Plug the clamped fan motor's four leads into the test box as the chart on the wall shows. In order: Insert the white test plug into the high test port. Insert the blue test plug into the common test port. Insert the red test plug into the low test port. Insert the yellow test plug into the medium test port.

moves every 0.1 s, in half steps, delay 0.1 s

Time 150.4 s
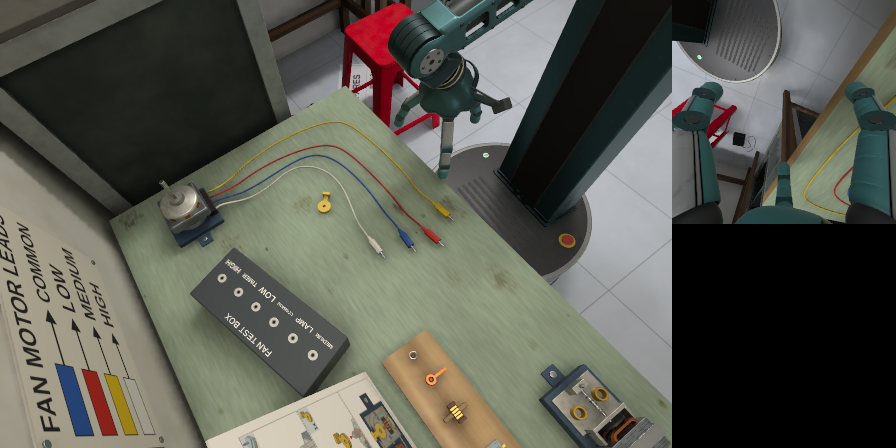C562 R535651375500600500412500452148t500416653i573542653m427542653e573566393

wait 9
R500498500498502501500
R502490496492506510500t500506500i495497500m505497500
R506478494486514519500t500512500i490494500m510494500
R508468490479530523500t500511500i490494500m510494500
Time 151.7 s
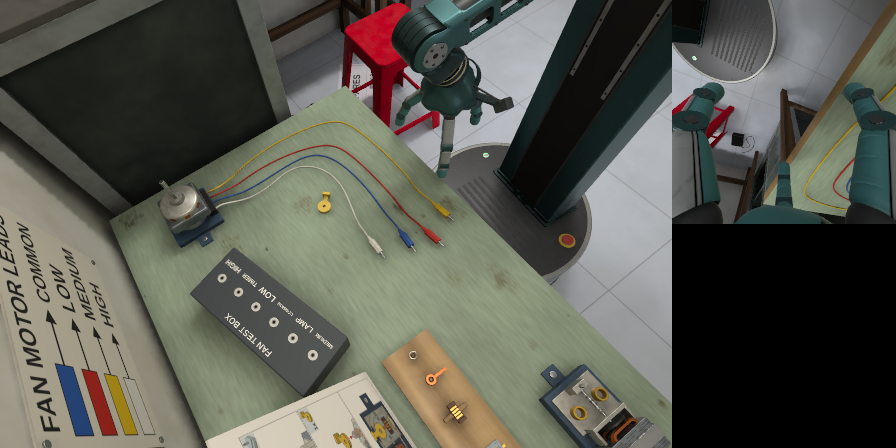C562 R535649374496600497411495455144t500419653i570540653m430540653e575567394

R511462483473548520500t500509500i491495500m509495500
R512466475472556512500t500506500i491495500m509495500
R511474469472560502500t500505500i491495500m509495500
R510482465475560491500t500505500i491495500m509495500
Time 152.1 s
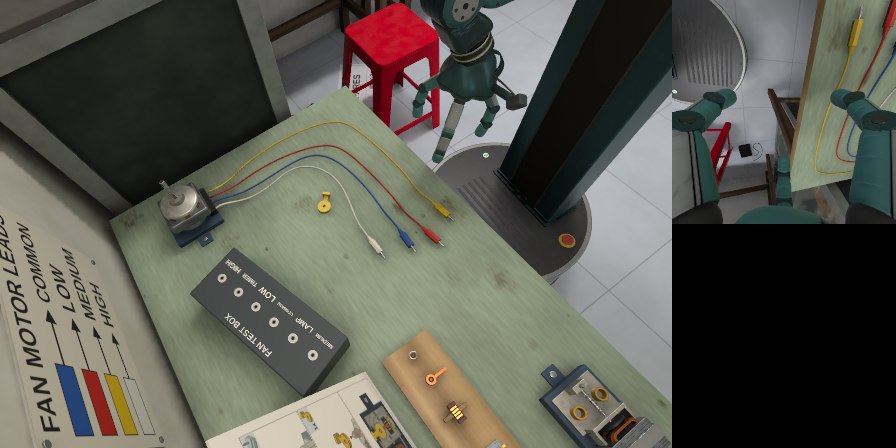C562 R536642370480597484403478489117t500432653i557533653m443533653e589569401

R510488465476558482500t500507500i491495500m509495500
R509494463477556477500t500508500i491495500m509495500
R510498465480556470500t500508500i490494500m510494500
R510500465481554464500t500508499i490494499m510494499
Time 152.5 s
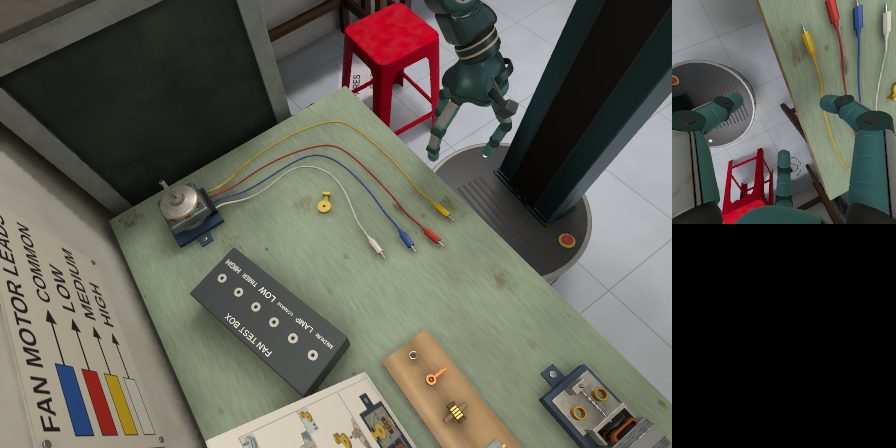C562 R539640362484596476406493533095t500440653i547527653m453527653e592569403

R508502466483550461500t500508500i490494495m510494495
R508504466486546457500t500508499i490494489m510494489
R508504466486544454500t500509500i489494485m511494485
R507504467491538453500t500512494i490494489m510494489
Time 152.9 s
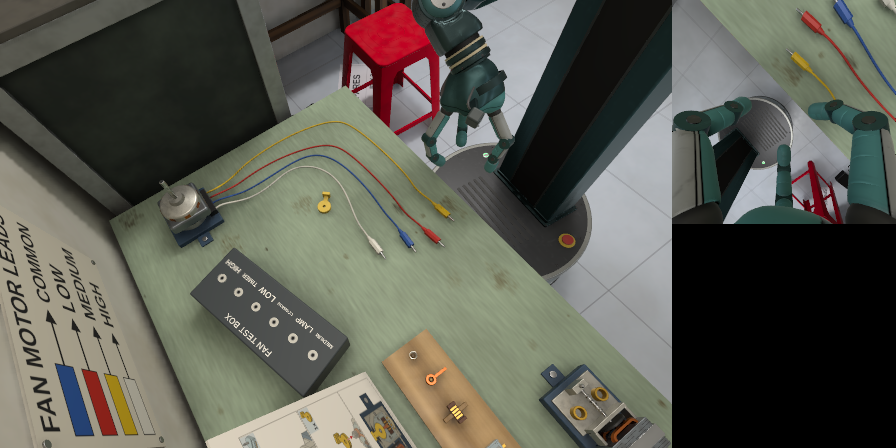C562 R541640354502595468426523563067t500450652i533519645m467519645e588569401

R507504467493532454500t500512490i490494494m510494494
R507502467495520463500t500511487i491495498m509495498
R507500471498508475500t500512489i490494499m510494499
R505500482499502488500t500509494i495497500m505497500
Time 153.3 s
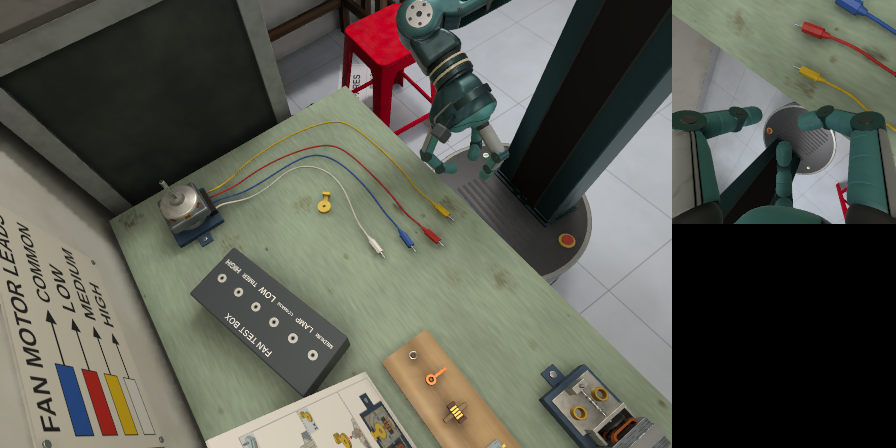C562 R543641347523589461450545574039t500465641i521512637m479512637e579568399

R503500493499500496500t500507498i496498500m504498500
Rt500505500
Rt500505500
Rt500506500
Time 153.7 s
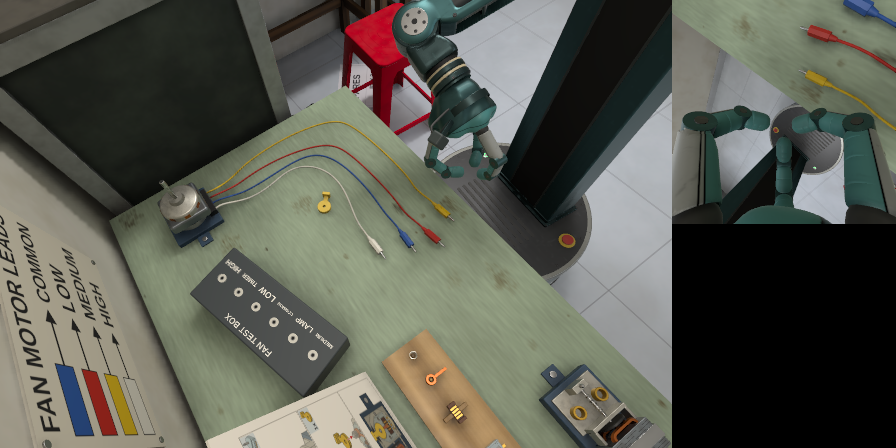C562 R544641346526588461452547574025t500475637i516509637m484509637e576567398

Rt500503499i498499499m502499499 B503500500
Rt500507496i491495494m509495494 B514500500
Rt500501500i499500500m501500500 B529500500
Rt500505498i495497497m505497497 B543500500
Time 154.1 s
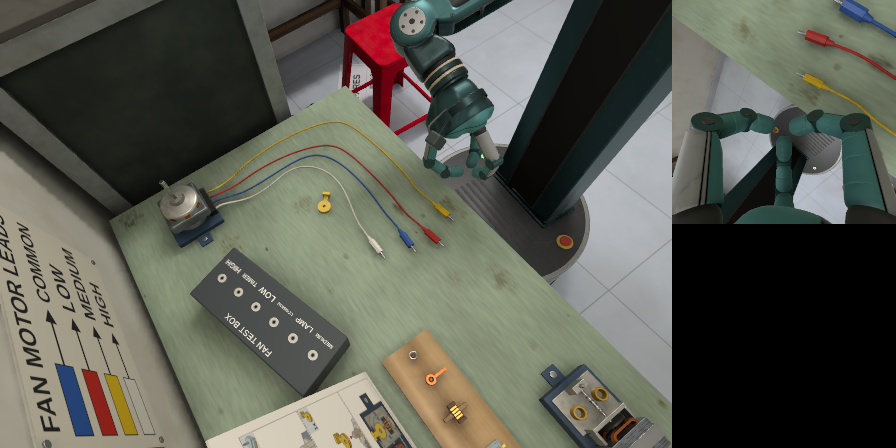C562 R541640344525588460452547574014t500481635i512507634m488507634e574567397

Rt500500502i505503503m495503503 B553500500
R492504496i504502502m496502502 B560500500
B563500500
B561500500
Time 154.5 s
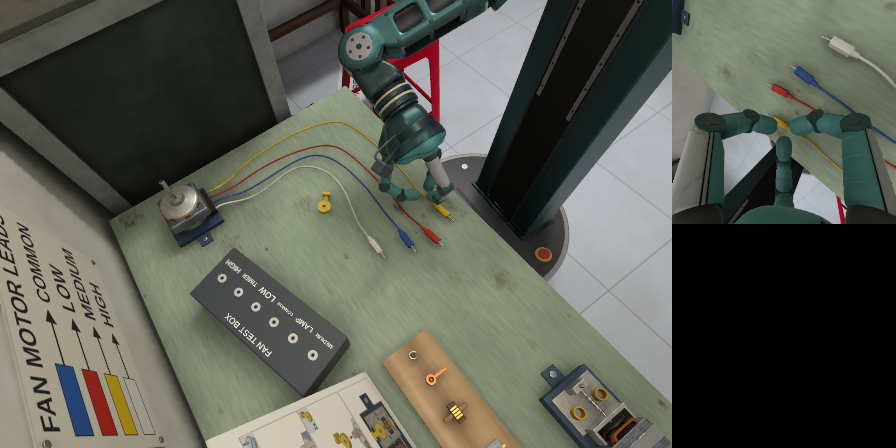C562 R521641333526588461452547574018t500482636i515508636m485509636e557567387

B554500500
B544500500
B531500500
B516500500
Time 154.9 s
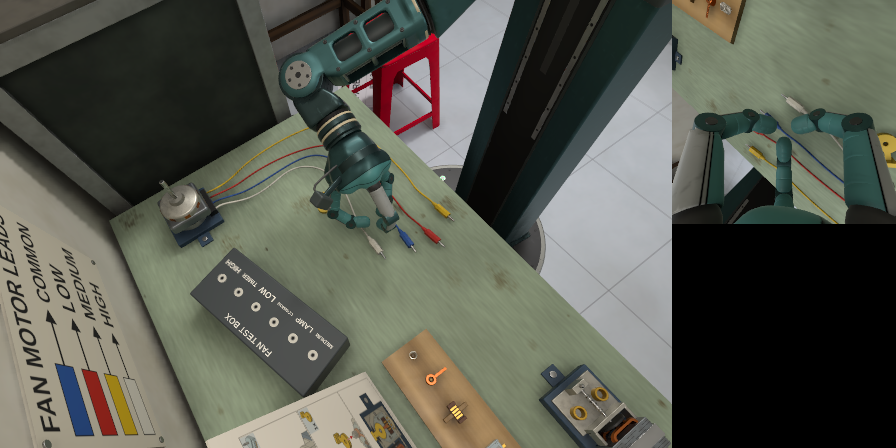C562 R502641323526588461452547574019t500482636i516509636m484509636e536567376

hold
hold
hold
hold
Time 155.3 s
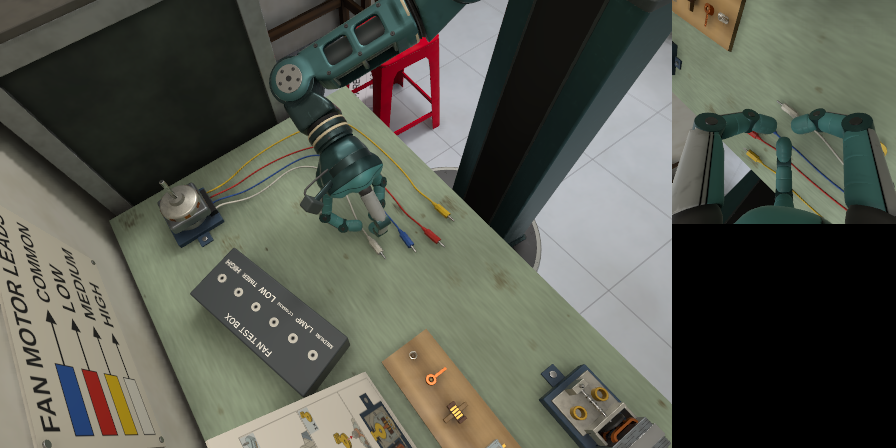C562 R501641322526588461452547574019t500482636i516509636m484509636e533567374

hold
hold
hold
hold
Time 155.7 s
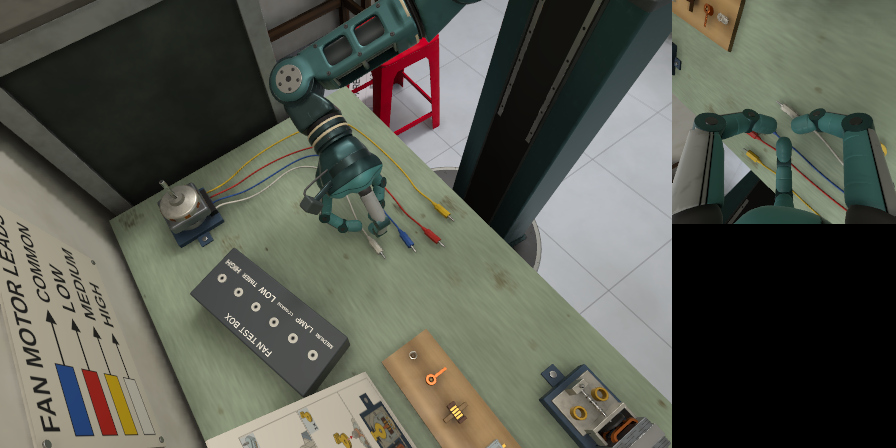C562 R500641322526588461452547574019t500482636i516509636m484509636e533567374

R504522499
R504548495
R502560492500498500500
R502556492
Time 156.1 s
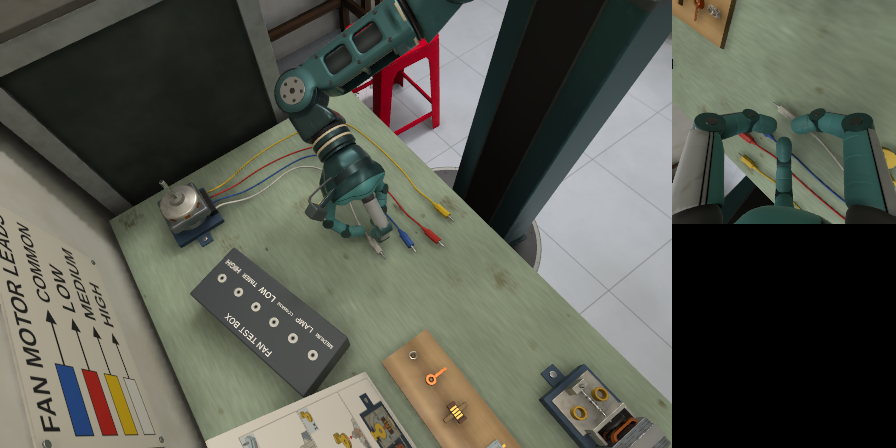C562 R501647321526588461452547574019t500482636i516509636m484509636e530567373

R502542496
R503524501
R503510501
hold
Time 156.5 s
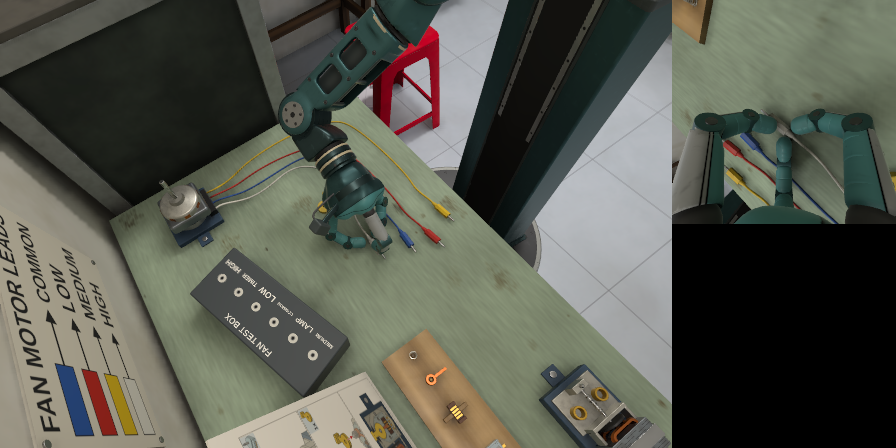C562 R501654321526588461451547573019t500482636i515509636m485509636e521564370

Rt500503500i498499501m502499501
Rt500505500i496498501m503498501
Rt500505500
Rt500504500i496497500m504498500
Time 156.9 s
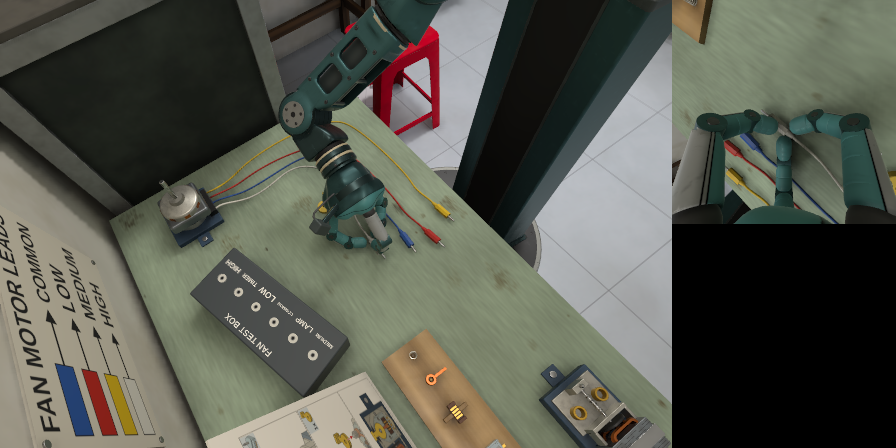C562 R501654320526588461451547574014t500484636i513508637m486508637e521564370

Rt500503501i496498499m504498499
Rm500500499
Ri499500499m500500499
Rt500503501
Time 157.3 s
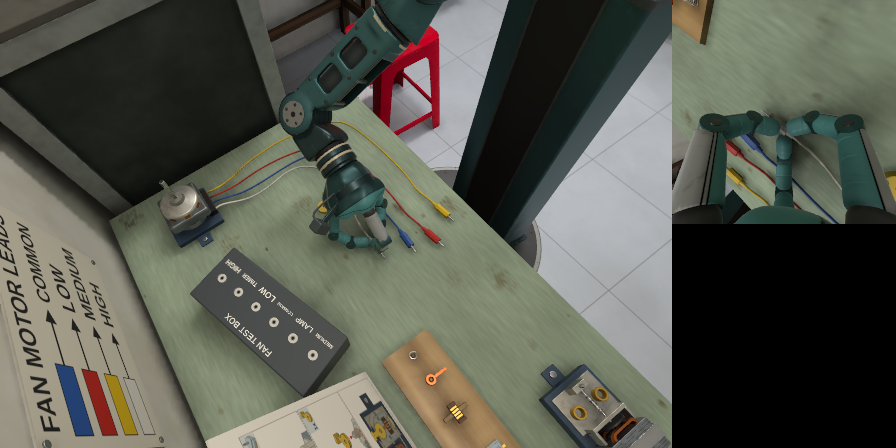C562 R501654320526588460451547573011t500486635i511506637m487507637e521564370

hold
Rt500503501
Rt500500499i497498498m503498498
Rt500501499i495497497m505497497
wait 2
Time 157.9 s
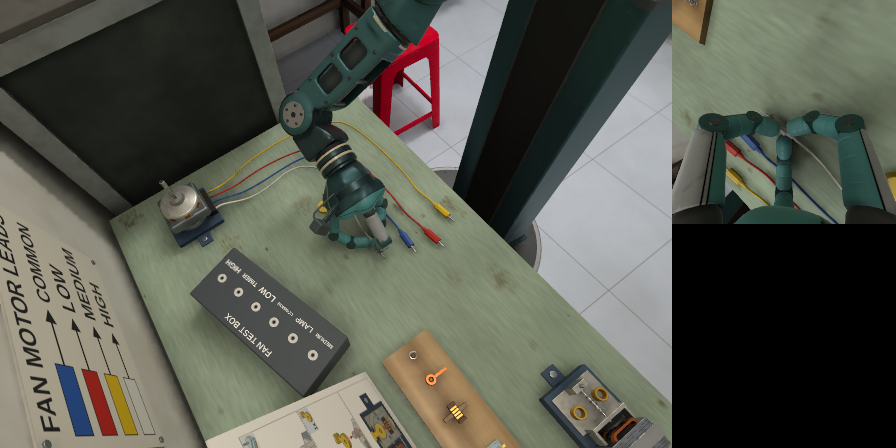C562 R501654321526588461451547573010t500486634i511506637m488507636e521564370

hold
R503504501
hold
hold
R503496501
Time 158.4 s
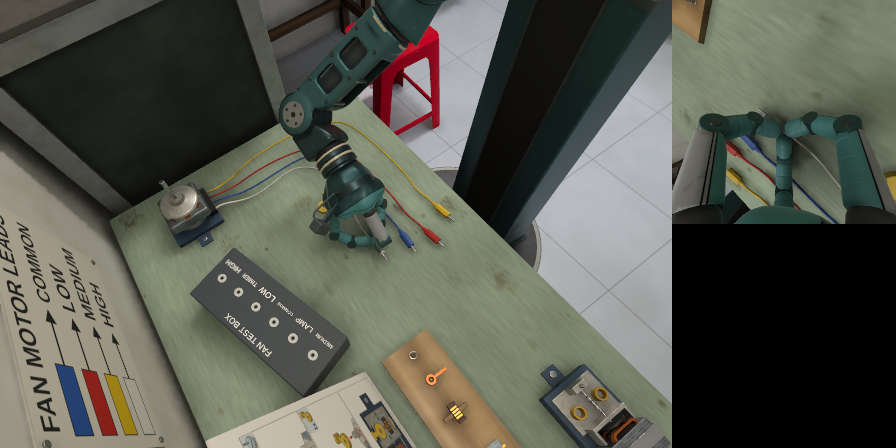C562 R501654321526588461451547574007t500487633i509505636m489506635e521564370

R503488501
R502480499
R500476500
R503472501
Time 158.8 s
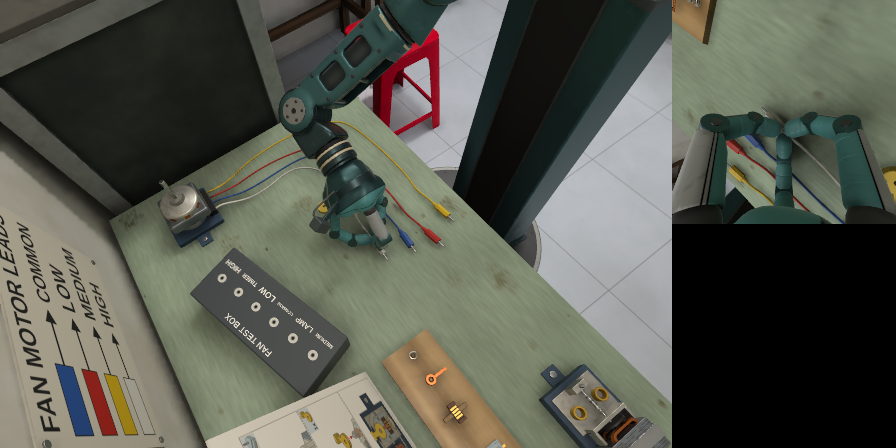C562 R501652321526588461451547574006t500487634i509505636m490506635e524565371

R500470500t500501500
R500480500
R500492500
Rt500501500i496498498m503498498
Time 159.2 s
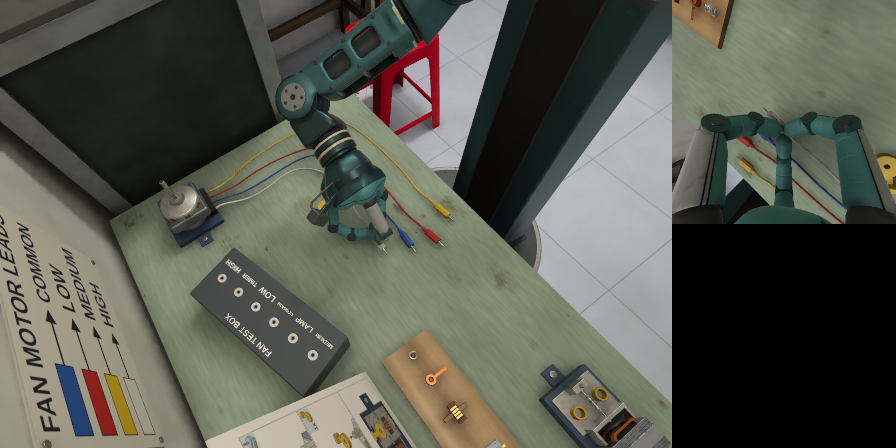C562 R501647321526588461451547574006t500488634i509505636m490506635e529566373

hold
hold
R498488508497502514500t500501500
R496474519493506529500m504498498
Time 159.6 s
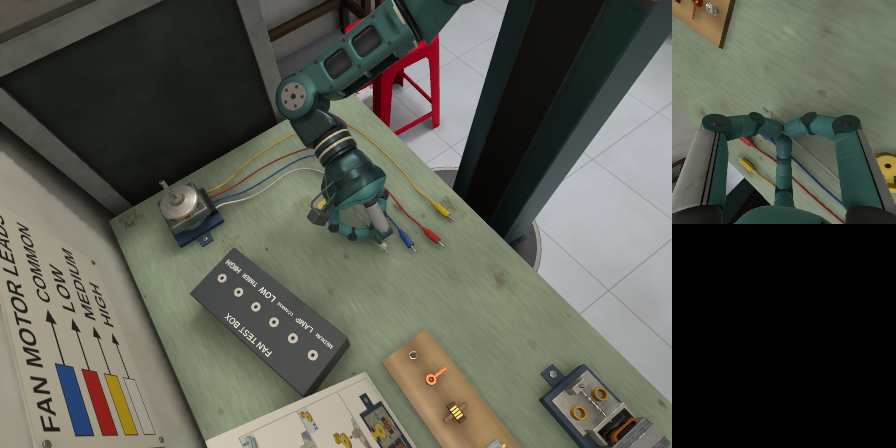C562 R501647321526588461451547574005t500489634i508505636m490506635e530567373

R497458528494504545500
R493448533494498557500t500501500
R485442532499492563500i496498497
R476440528503490563500
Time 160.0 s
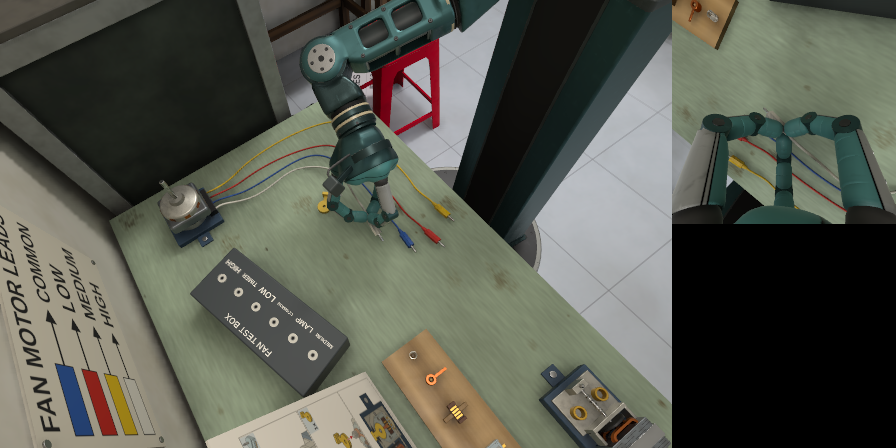C562 R500639326499590457440534573005t500489635i508505636m490506636e549569379

R464442522508486562500
R458446516509480561500
R451450506513476559500
R447456499513472556500
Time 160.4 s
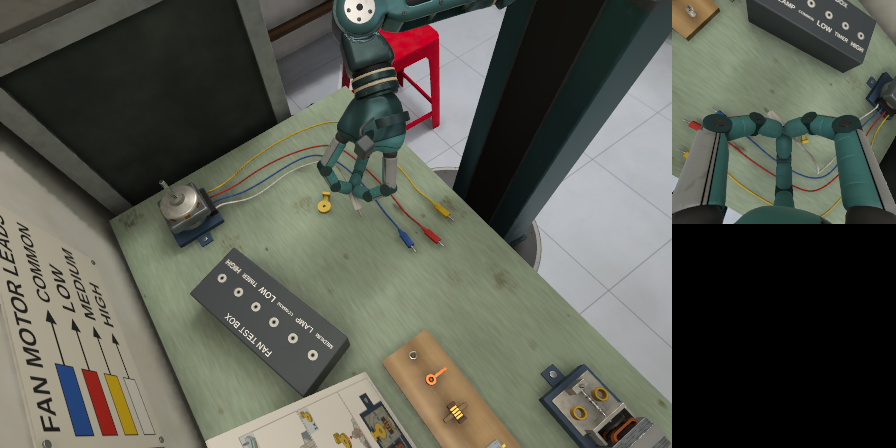C562 R492627331464584459425501566005t500489635i508505636m490506636e562567382

R442464493515470552500t500501500
R438470486517468551500
R435478478520466549500
R433484475522464548500
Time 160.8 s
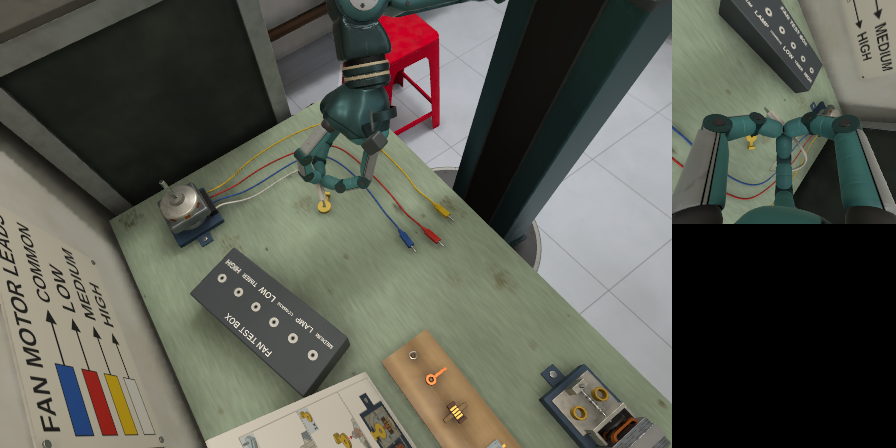C562 R480619330443570457420463547005t500489635i508505636m490506636e561567383

R432490470524462544500i495497497
R432494466526460543500
R430502460528458539500
R430508455529458536500t500502499
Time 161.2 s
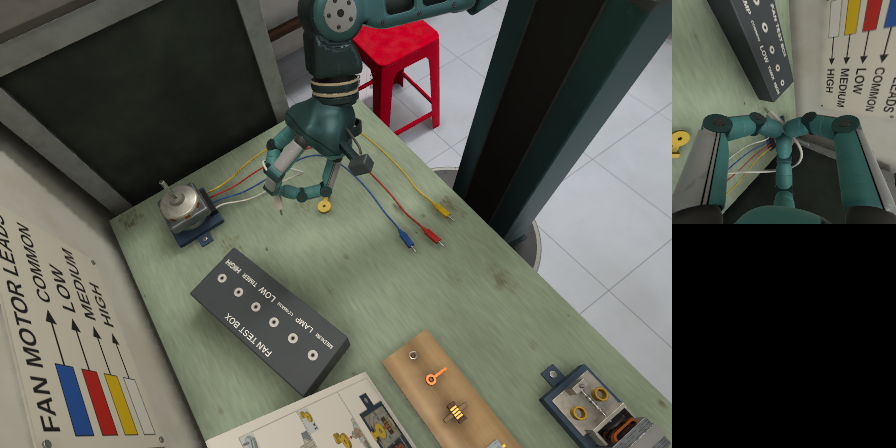C562 R465616323435558451428432516005t500489635i508505637m490506636e551568380

R428516449531456532500m505497497
R430524446534454526500
R435532442535454517500
R444540444534458508500
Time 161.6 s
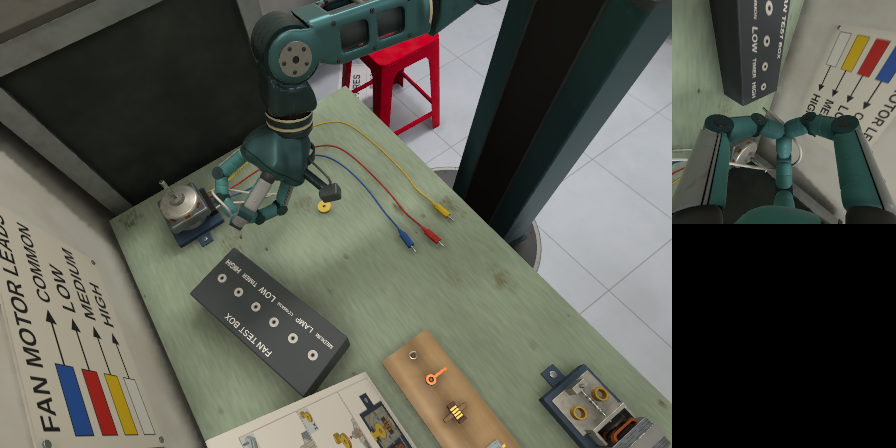C562 R451619313439554443447418479003t500491634i508505637m490506636e535567372

R458540451528470498500
R473536463519482489500
R488524479511492491500
R497510492506498494500
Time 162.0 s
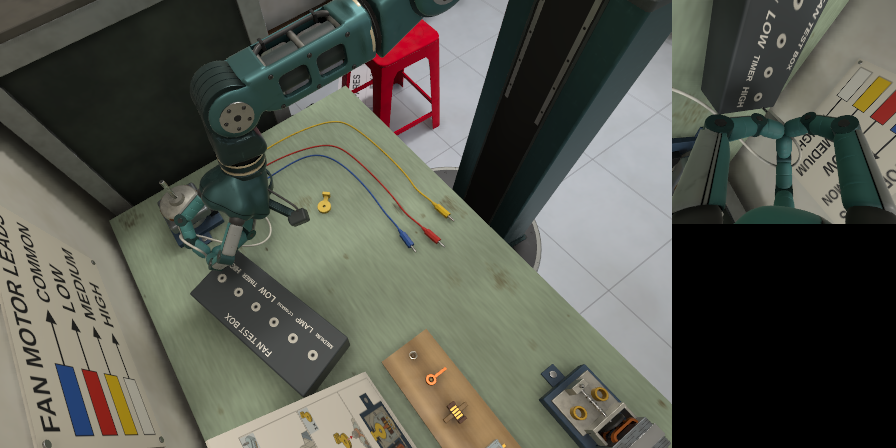C562 R441627303452565441455424452003t500491634i508505637m490506636e517561361

R502504499
hold
hold
hold
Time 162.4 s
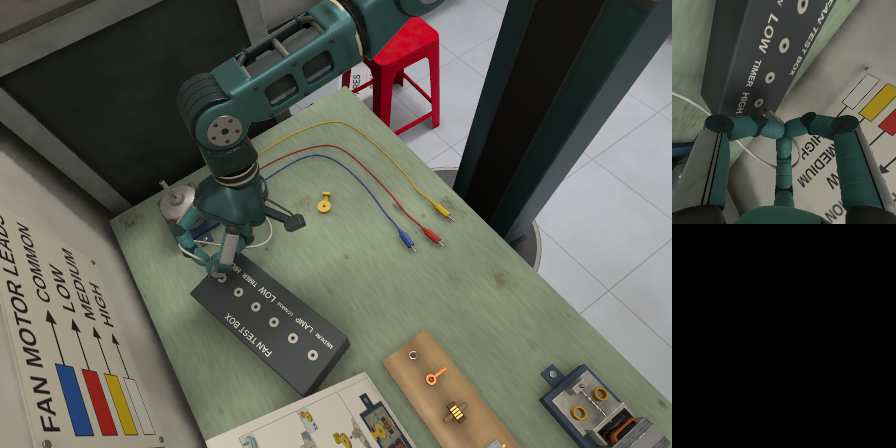C562 R441629302454568442454427450003t500491634i508505637m490506636e514559359

R503504501
R506508501
R504510502
R501506502
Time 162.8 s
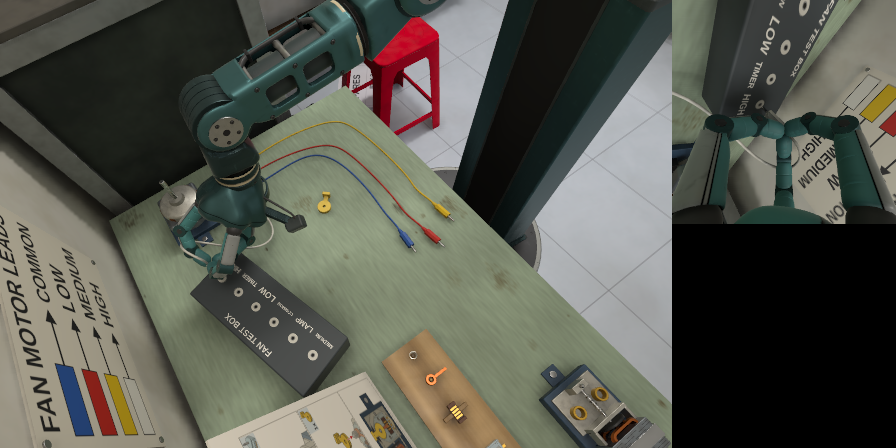C562 R442630302454568443454427450003t500491634i508505637m490506636e514559359

R500506500
R500508500
R500508500
R500508500t500500501
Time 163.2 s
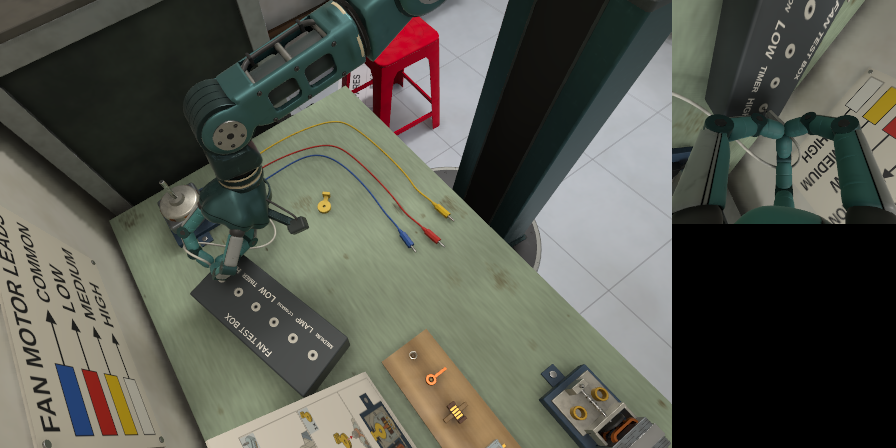C562 R442631302454568442454427450003t500491634i508505637m490506636e514559358

R500506500
hold
hold
R500506500t500502499i492495494m508495495
